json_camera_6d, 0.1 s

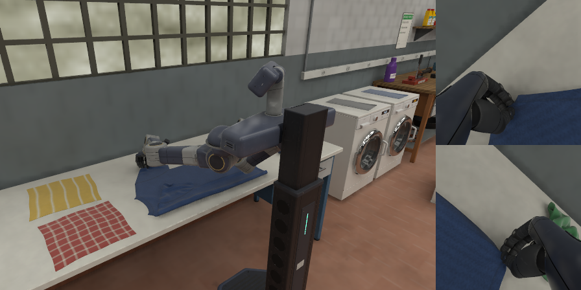R 64 37 1886, -1 91 41, -62 -33 71, 0, tips 17 48 121, 21 59 126, 4 54 125, -12 49 122, -28 51 109. L -403 125 1702, -3 90 43, 62 35 -70, 0, tips 15 -48 121, 20 -60 125, 3 -57 124, -13 -54 122, -27 -56 109. Base. Camera 1611, 0 -92 -40
{"right": {"position": [0.064, 0.037, 1.886], "rotation": [-0.783, 0.248, -0.570, -0.621, -0.329, 0.711], "gripper": 0.000, "thumb": [0.017, 0.048, 0.121], "index": [0.021, 0.059, 0.126], "middle": [0.004, 0.054, 0.125], "ring": [-0.012, 0.049, 0.122], "little": [-0.028, 0.051, 0.109]}, "left": {"position": [-0.403, 0.125, 1.702], "rotation": [0.786, -0.243, 0.568, 0.617, 0.351, -0.704], "gripper": 0.000, "thumb": [0.015, -0.048, 0.121], "index": [0.020, -0.060, 0.125], "middle": [0.003, -0.057, 0.124], "ring": [-0.013, -0.054, 0.122], "little": [-0.027, -0.056, 0.109]}, "base": [0.000, 0.000, 0.000]}

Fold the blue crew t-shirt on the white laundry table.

{"right": {"position": [0.064, 0.035, 1.883], "rotation": [-0.783, 0.248, -0.570, -0.622, -0.329, 0.711], "gripper": 0.000, "thumb": [0.019, 0.071, 0.108], "index": [0.020, 0.037, 0.117], "middle": [0.004, 0.046, 0.120], "ring": [-0.012, 0.049, 0.122], "little": [-0.028, 0.051, 0.109]}, "left": {"position": [-0.404, 0.115, 1.695], "rotation": [0.786, -0.244, 0.568, 0.618, 0.351, -0.704], "gripper": 0.000, "thumb": [0.019, -0.070, 0.108], "index": [0.020, -0.041, 0.118], "middle": [0.005, -0.049, 0.121], "ring": [-0.013, -0.053, 0.122], "little": [-0.027, -0.055, 0.109]}, "base": [0.000, 0.000, 0.000]}
